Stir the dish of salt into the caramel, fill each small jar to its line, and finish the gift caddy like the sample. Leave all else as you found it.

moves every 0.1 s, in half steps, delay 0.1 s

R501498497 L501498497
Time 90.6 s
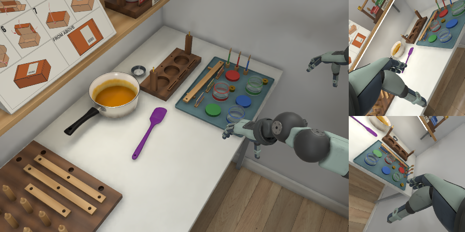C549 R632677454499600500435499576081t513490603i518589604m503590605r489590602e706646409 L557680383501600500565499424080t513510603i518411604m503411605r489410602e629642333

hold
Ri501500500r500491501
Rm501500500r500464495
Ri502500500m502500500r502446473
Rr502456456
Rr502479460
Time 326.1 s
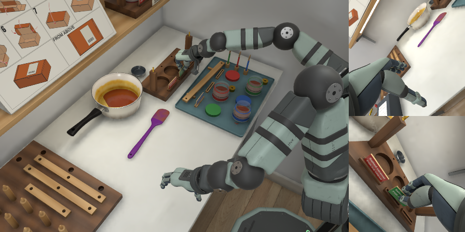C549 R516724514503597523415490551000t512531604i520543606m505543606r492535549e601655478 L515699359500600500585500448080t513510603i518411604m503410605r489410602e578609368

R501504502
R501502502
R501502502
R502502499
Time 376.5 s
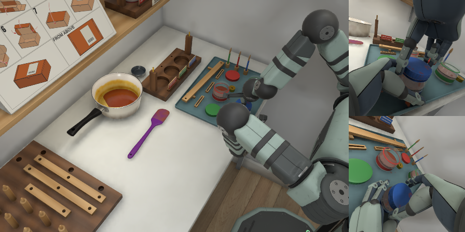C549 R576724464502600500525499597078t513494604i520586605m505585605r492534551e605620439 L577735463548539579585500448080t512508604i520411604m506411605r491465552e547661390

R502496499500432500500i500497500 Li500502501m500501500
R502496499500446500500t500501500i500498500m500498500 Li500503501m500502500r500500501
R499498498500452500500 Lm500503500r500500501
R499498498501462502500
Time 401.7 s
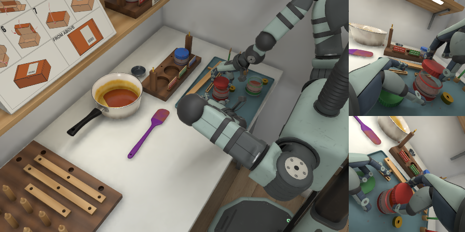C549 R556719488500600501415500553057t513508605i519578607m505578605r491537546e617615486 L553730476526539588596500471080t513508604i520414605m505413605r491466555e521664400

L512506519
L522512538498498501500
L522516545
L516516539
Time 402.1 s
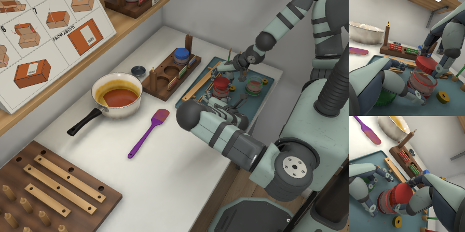C549 R556719488500600501415500553057t513508605i519578607m505578605r491537546e617615486 L556731482526539588596500472080t513508604i520414605m505413605r491466555e520670400

L513514534
L511512530
L507508517
hold
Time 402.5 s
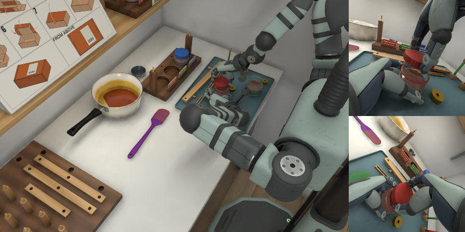C549 R556719488500600501415500553057t513508605i519578607m505578605r491537546e617615486 L558734490525539588596500472080t513508604i520414605m506414605r491466555e523678404

R501498497500498500500
L499500498
Rt501527495i500494501
Lm499499500
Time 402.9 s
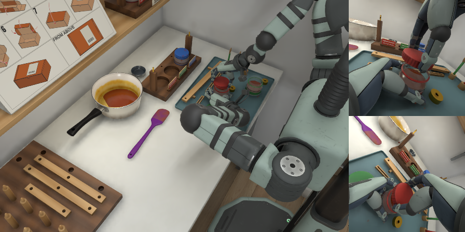C549 R556719488500600500415500552057t513508605i519578607m505578605r491537546e618615487 L559735490525539588596500472080t513508604i520414605m506414605r491466555e523678404

Lm499500500
Lt500496501i500503500m499504500
Lt500495500i500504500
Lt500494500i500503500m499505500
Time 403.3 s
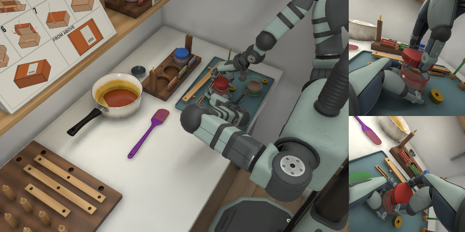C549 R556719488500600500415500552057t513508605i520578607m505578605r491537546e618615487 L558735490525539588596500472077t513506605i520417606m506416605r491466555e523678404

Lt500496500i500499499m500505500
Li500493498m500505500
Lt500501500m500505500
Lm500505500
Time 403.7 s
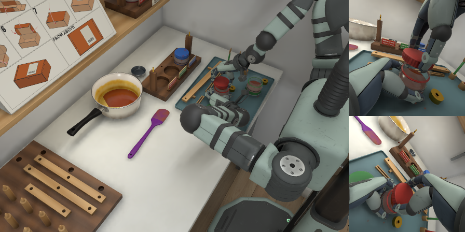C549 R556719488500600500415500552057t513508605i520578607m505578605r491537546e618615487 L558735490525539588596500472070t513502604i520418606m505422605r491466555e523678404

Lt500501500m500505500
Lm500505500
Lm500505500
Lt500494501i501500500m500502500
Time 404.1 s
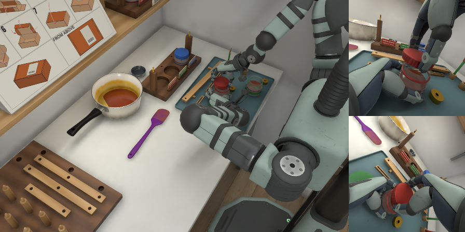C549 R556719488500600500415500552057t513508605i520578607m505578605r491537546e618615487 L558735490525539588596500472070t513504604i520415606m505427605r491466555e523678404

Rt500527495i500495501 Lt501477501i500508502m500508499r500500498
Lt502462497i499516502m500515496
Lt502458494i499518502m500520495r500500497
Li499515501m499523494
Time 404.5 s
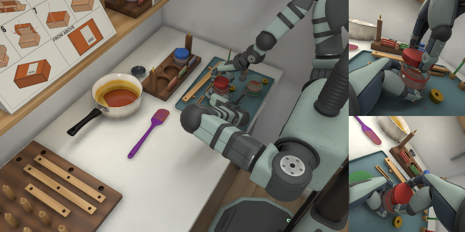C549 R556719488500600500415500552057t512508605i520578607m505578605r491537546e618615487 L559735490525539588596500472062t513499605i519421607m505426605r491466554e523678404

Lr500500498
Lr500500498
Lt502459493i500512501m500520495r500500498
hold
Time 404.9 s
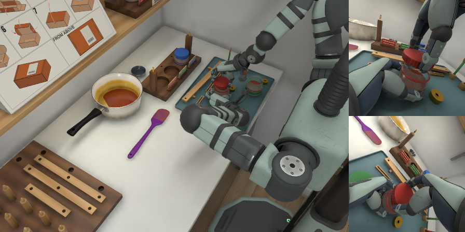C549 R556719488500600500415500552057t512508604i520578607m505578605r491537546e618615487 L558735490525539588596500472062t513500605i519423607m505428605r492466551e523678404

Lr500500498
hold
hold
R503500496 Lr500499498
